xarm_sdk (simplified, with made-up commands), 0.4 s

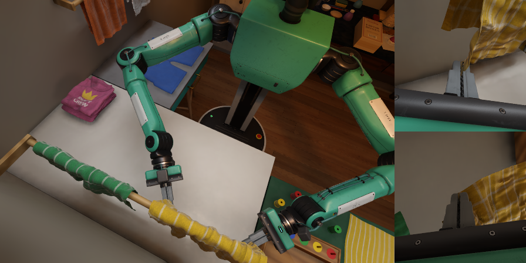R 789 -103 998, 76 60 -25, -58 80 15, 2. L 783 150 997, 74 -62 -26, -60 -79 15, 2. Base. Camera 871 -35 1664, -48 -14 -87, -42 90 9
right.set_servo_cartesian([788.6, -103.0, 997.6, 148.8, 73.3, -174.4])
right.set_gripper_position(14)
left.set_servo_cartesian([783.3, 150.1, 996.5, 149.3, -72.7, -7.7])
left.set_gripper_position(14)
base.move(0.0, 0.0, 0.0)

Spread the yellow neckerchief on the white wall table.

right.set_servo_cartesian([759.6, -103.0, 1005.6, 130.6, 67.2, -191.7])
right.set_gripper_position(30)
left.set_servo_cartesian([756.8, 150.1, 1003.9, 130.7, -66.2, 10.8])
left.set_gripper_position(28)
